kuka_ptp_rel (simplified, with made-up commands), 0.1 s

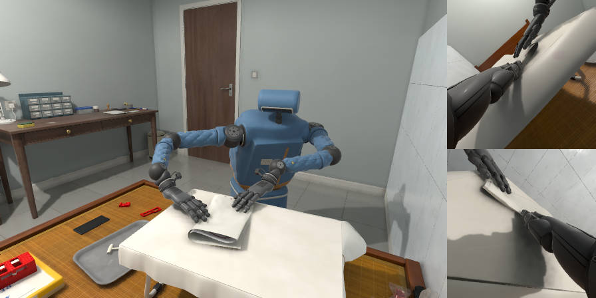R joints 69 90 -51 83 -42 47 115, 627 -543 220, 24 15 -96, 79 54 28, 29, tips 58 103 74, 33 143 95, 6 155 99, -22 146 93. L joints 109 -14 -93 73 44 -41 49, 615 -296 216, 19 -28 -94, -51 79 -34, 28, tips 58 -103 74, 33 -143 96, 6 -153 101, -22 -144 97. Torso joints 20. Camera 1436 -623 732, -93 24 -28, 25 97 1

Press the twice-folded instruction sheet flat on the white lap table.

R: PTP_REL {A1 1.40, A2 -0.37, A3 1.43, A4 -0.37, A5 -2.07, A6 2.11, A7 2.31}
R: GRIP(22.5)
R: SET_ring({ring_x -0.1, ring_y 0.9, ring_z 0.2})
L: PTP_REL {A1 0.01, A2 0.02, A3 0.00, A4 0.06, A5 -0.04, A6 -0.02, A7 0.05}
L: GRIP(13.3)
